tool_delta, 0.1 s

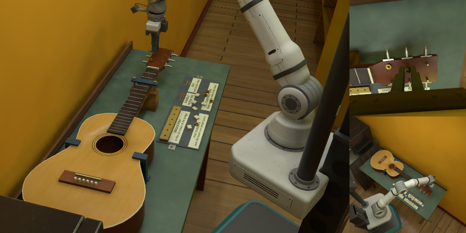R -37 795 1481, 0 100 0, 25 0 97, 12. Base. Camera 940, 3 61 79, 100 -5 0

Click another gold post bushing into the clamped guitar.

R500500505500500500488
